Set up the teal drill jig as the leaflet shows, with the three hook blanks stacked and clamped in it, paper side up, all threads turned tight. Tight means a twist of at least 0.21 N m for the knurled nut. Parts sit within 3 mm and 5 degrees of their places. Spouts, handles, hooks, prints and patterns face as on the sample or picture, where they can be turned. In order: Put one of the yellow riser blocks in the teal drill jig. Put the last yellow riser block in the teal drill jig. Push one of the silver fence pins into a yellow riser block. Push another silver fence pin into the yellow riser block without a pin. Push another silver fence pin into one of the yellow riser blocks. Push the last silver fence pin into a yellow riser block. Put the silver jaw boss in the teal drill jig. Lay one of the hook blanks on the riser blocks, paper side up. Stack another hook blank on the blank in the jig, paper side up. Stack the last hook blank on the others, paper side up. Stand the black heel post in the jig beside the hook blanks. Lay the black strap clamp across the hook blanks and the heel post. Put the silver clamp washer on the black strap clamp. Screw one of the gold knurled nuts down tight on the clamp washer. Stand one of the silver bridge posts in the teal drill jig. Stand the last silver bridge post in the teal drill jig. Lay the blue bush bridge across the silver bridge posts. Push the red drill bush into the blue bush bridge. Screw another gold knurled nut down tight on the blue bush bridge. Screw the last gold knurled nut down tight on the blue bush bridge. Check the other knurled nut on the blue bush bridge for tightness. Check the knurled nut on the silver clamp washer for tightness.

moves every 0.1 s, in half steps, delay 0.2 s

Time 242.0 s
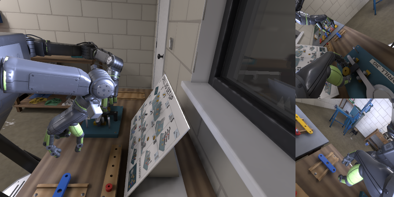C525 R442588345500600500405500469037t515521625i524573625m507573625r490540566l479539559e402523323 L453597425500600501502499600031t516477624i523431625m507431625r490457557l478459551e409545508

L496496499498430501500r500500503
L496496501500430500500r500499503l500501504e499484498
L498498501500428500500r500500502l500500502e504520494
L498498501500424500500l500500501
L500496500500416500500r500501501
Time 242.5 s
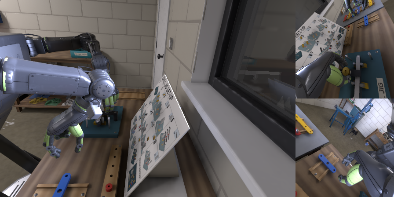C525 R442589345499600500405500469037t515521625i524573625m507573625r490540566l479539559e402524323 L452596425500600501433499574031t515476624i523430625m507430625r490459564l479461559e407536513

L500498500500406500500
L500496500499398498500e524498428
L498498501500394500500
L499498503502392499500
L499498503502390499500e516512404
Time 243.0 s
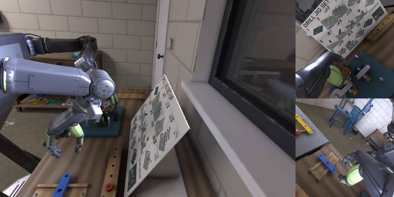C525 R443588345500600500405500469037t515521625i524573625m507573625r490540566l479539559e402523323 L452596425499600500400499509031t515476624i523430625m507430625r490460566l478461559e411536503

L499500503500390500500e510510399
Re503500503 L499500503501392502500e503502402
L499500503501392502500
L499498503502394499500e494514413
L495502504502412499500e493502429
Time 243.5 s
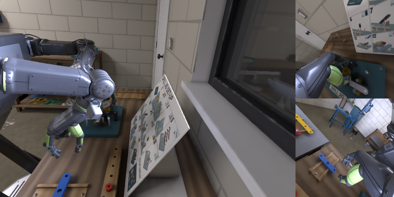C525 R443588345500600500405500469037t515521625i524573625m507573625r490540566l479539559e402523323 L453597425500600499439499421031t515476624i523430625m507430625r490460566l478461559e415539478

Re503502503 L497500503500436500500e491488448
L499498503499464498500
hold
hold
hold
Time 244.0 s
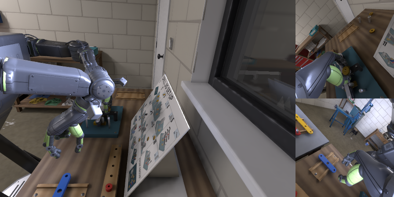C525 R442588345500600500405500469037t515521625i524573625m507573625r490540566l479539559e402523323 L453597425500600500505500400031t515476624i523430625m507430625r490460566l478461559e413539463

Lt500496500i500504500m500505500
hold
Lt500496500i500504500m500505500
L496498501t500499500i500501500m499502499
Lt500492498i500503499m499504498r500500499l501500499
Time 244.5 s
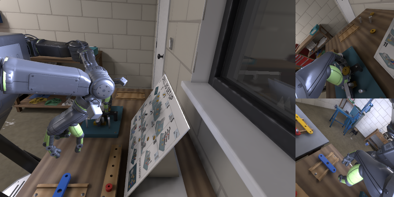C525 R442588345500600500405500469037t515521625i524573625m507573625r490540566l479539559e402523323 L453597425500600500505500400025t515473624i524433625m507433626r490460566l478461559e413539463

Lt501485496i499506498m499507497r500500497l501500497
L496498501500502500500t501484495i499507498m500508497
L496498501500520500500t501487497r500500497l501500497
L497498503498544501500t500490498i499505499m500507498r500500497
L497498503499572503500l500500498e508492548
L498498501500596500500r500500497l500500498e508498567
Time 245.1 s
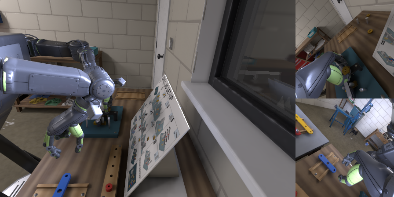C525 R442588345500600500405500469037t515521625i524573625m507573625r490540566l479539559e402523323 L453597425500600500489500401023t516472624i523434625m506433625r490460561l479461556e413538466

L498498501500606500500m500506498l500500498
L496498501500608500500t499489497i500506499r500499497l500499498
L496498501500608500500i500505499l500499498
L496498501498608501500
L496498501498608501500r499499499l500499499
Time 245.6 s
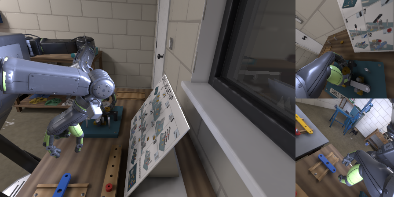C525 R442588345500600500405500469037t515521625i524573625m507573625r490540566l479539559e402523323 L453597425500600500418500443023t516472624i524434625m506433625r490460558l479460553e415535482

L496500499500608500500
L496500499500606500500r500499499l500499499e477498575
L496498501498600501500t500486496i499506498m500508497r500498499
L496498501498590501500
L498500501498580501500
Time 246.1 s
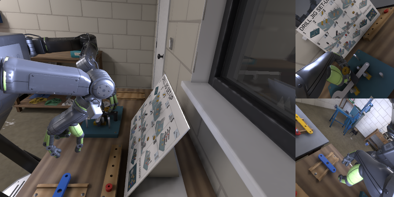C525 R442588345500600500405500469037t515521625i524573625m507573625r490540566l479539559e402523323 L452597425500600501407499537023t515472624i524434625m506433625r490458556l478459551e410534506

L498498501498572501500
L498498501499570498500t500489497i500504499m500506498
L497498499499570498500
L497498499500570500500e504560488
L498500501500576500500m500505499
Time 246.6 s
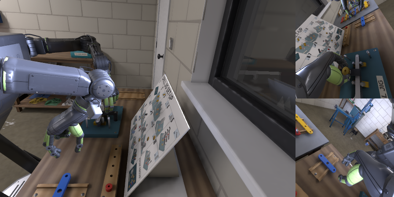C525 R442588345500600500405500469037t515521625i524573625m507573625r490540566l479539559e402523323 L453597425500600501454499589023t515472624i524435625m507434625r490457556l478458551e407537513

L498500501500586500500t501486496i499504499m500506498
L498500501500596500500t501484496i499505499m500507498
L498500501500604500500t500483495i499506498
L497500499500600500500
L496500499502584499500
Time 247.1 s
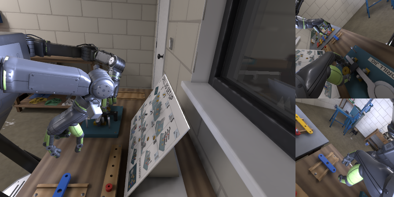C525 R442588345500600500405500469037t515521625i524573625m507573625r490540566l479539559e403523323 L453597425500600500530500596023t516472624i524435625m507434625r490457556l478458551e410549504

L496498499502558499500
L496498499503530501500
hold
L496498499502502499500
hold
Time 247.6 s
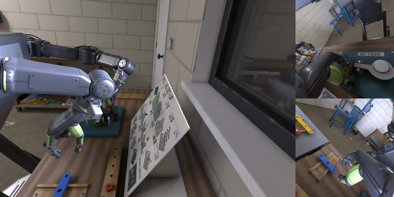C525 R443588345500600500405500469037t515521625i524573625m507573625r490540566l479539559e403523323 L453597425500600500575501566022t517472624i524435625m507434625r490457556l478458551e414549484

Lt499489497i499504499m499505498
Lt500497500i500501500m500501500
L496500499502498499500t500501500i500498500m500498500
L496500501502496499500t500503500i500497500m501496500
L496500501502490499500i500497500m500497500
L497496503502472499500i500499500
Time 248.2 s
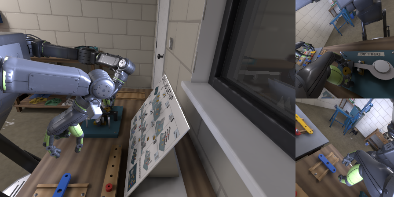C525 R442588345500600500405500469037t515521625i524573625m507573625r490540566l479539559e402523323 L453597425500600500574500567026t517475625i524434625m507433625r490457556l478458551e414549483

L497496503500448500500e493504561
L498496505499420498500i500501500
L495496504499402498500
L494494502500402500500e475488587
L496494501498408501500t499500500i500499500m500499500r500502504l500501503e480462566
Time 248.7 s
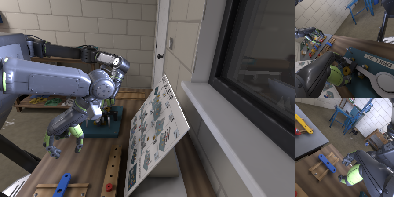C525 R442588345500600500405500469037t515521625i524573625m507573625r490540566l479539559e402523323 L453597425501600501527499596030t517476624i524433625m507431625r490457556l478458551e411550502

L498494501497416499500i500498500r500501504
L497496499497422499500t499500500i500498501r500502507l501502506
L497498499498428501500t499500500
L496498501498428501500r500501505l500500503e499478503
Re503502503 L496496501500426500500r500500502l500500502e502514495
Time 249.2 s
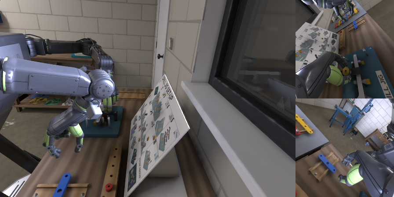C525 R442588345500600500405500469037t515521625i524573625m507573625r490540566l479539559e402523323 L452597425500600501458500591031t516476624i524431625m507430625r490459562l479460556e407541513

L498496501500424500500r500500502l500500502
L500496500500414500500
L500498500500404500500
L500498500500396500500
L500498500500392500500
